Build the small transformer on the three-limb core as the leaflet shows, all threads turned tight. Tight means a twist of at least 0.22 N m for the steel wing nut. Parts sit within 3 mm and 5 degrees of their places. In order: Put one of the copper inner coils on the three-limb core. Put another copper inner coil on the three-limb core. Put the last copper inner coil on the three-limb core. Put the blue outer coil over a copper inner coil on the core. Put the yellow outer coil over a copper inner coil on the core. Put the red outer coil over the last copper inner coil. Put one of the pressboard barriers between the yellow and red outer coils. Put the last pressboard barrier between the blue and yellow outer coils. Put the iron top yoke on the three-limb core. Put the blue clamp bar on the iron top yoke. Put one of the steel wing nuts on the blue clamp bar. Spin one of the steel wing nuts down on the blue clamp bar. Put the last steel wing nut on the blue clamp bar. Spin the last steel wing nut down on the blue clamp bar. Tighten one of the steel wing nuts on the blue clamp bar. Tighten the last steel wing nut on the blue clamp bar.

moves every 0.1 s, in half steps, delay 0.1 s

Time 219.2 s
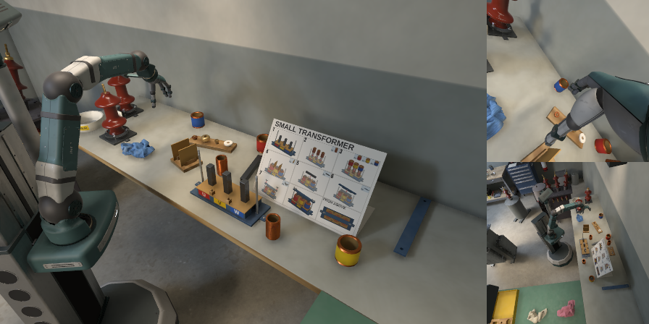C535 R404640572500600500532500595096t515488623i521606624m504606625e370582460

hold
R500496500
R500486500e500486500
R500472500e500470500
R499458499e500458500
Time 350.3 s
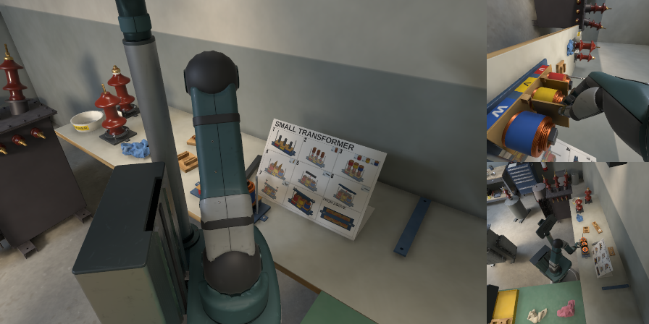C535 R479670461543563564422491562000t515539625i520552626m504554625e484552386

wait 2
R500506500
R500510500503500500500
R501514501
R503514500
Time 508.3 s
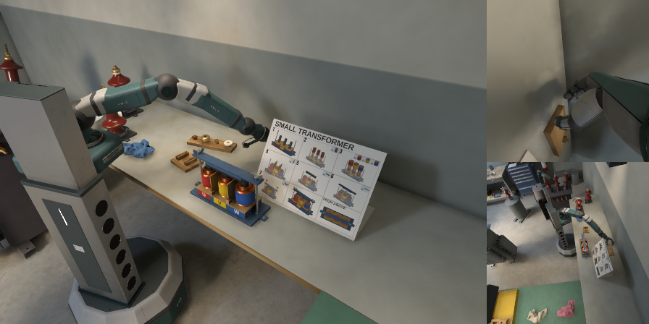C535 R541696542557571459558500581042t515518624i521576625m504575625e426607524

R483394514
R494386505t500494500i500505500m500506500
R500384500t500486500i500514500m500514500
R500386497i500513500
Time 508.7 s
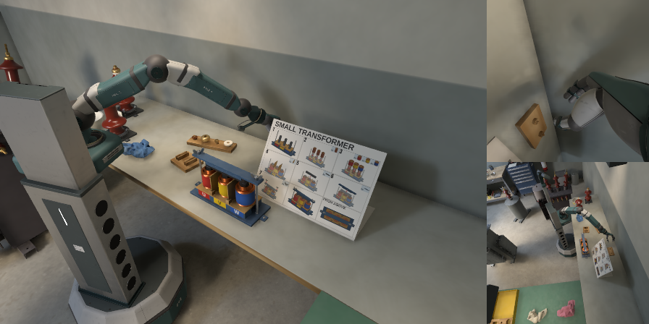C535 R538671545558571460557500582053t515513624i521581626m504581625e419587524

R499384499
R501384499
R500384494500502500500
R499388484503504500500
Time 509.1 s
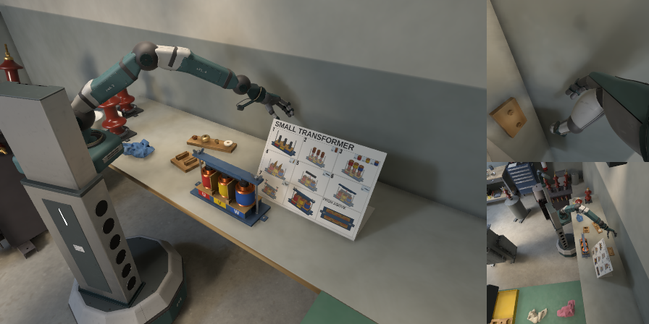C535 R538651545558571460557500582070t515505624i521589625m504589625e414579523

R496396463506510500500
R492408442510516502500
R490432416514522500500
R486456398517528501500
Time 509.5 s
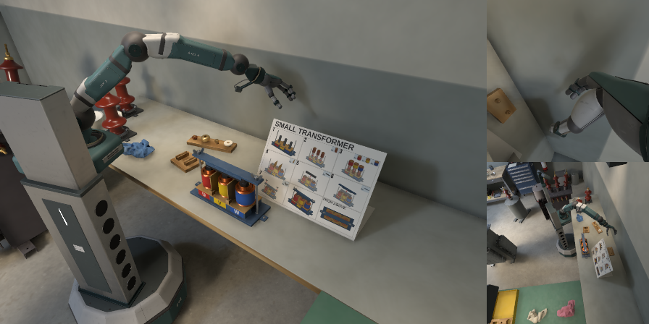C535 R536629533554574459565495576070t515504624i521589625m504589625e407568518

R482478388520530501500
R480490385521530499500
R475498386520532498500
R470498386520532498500
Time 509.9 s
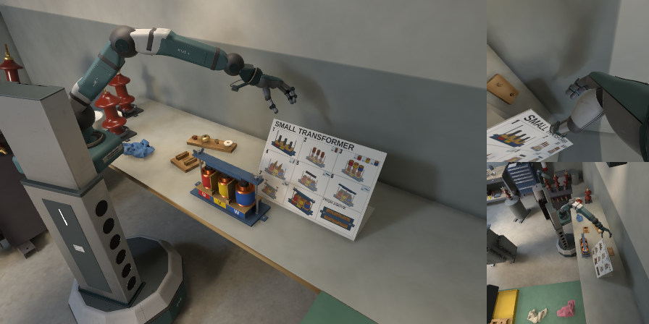C535 R532626513546579459578486561070t515504624i521589625m504589625e403563512

R464498386520532498500
R463498387520532498500
R458500388520532495500
R456500388520532495500
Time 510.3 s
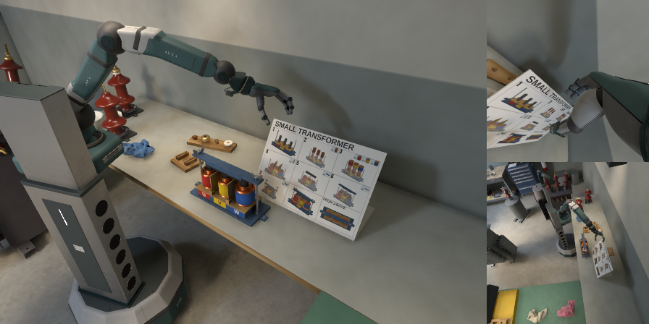C535 R525626491539584462589476539070t515504624i521589625m504589625e397558505

R450498391520532495500
R445498392521532494500
R441500396521534494500
R438504399520532492500
